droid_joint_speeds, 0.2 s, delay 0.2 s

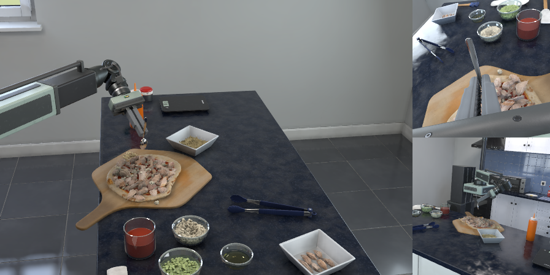R joints 42 153 -53 -105 104, 366 -554 201, -71 -39 -59, -46 89 -5, 5. Torso joints 761. Camera -1164 -490 964, 87 -16 -46, -17 -99 2

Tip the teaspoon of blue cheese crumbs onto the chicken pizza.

[0.01, -0.002, 0.04, 0.01, 0.01, 1.00, 0.100]
